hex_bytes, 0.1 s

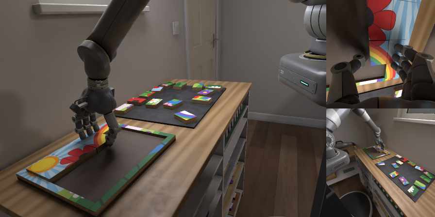R -241 336 667, -19 98 11, -83 -22 50, 66, tips 0 -45 176, 30 44 178, 0 44 179, -30 44 178. Base. Camera 385, -3 36 93, 100 8 0

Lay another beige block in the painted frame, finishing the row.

7EB80D7948008067E4847800800800800800800800800800800800800800800800
